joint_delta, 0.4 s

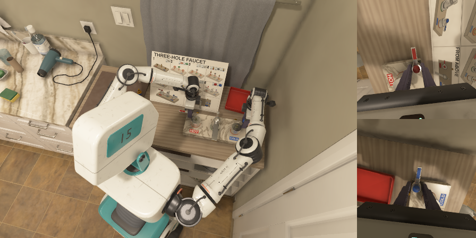R joints 102 17 -123 41 120 -81 86, 636 -236 51, 0 0 -100, -93 -37 0, 40. L joints 114 6 -127 74 -54 68 -16, 522 45 51, 0 0 -100, 93 37 0, 29. Torso joints 293. Base. Camera -54 -275 1115, 41 29 -86, 56 -83 -1

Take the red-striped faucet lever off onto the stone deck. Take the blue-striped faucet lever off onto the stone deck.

R501500500501499500501527 L500500500499500501500538 B500500500
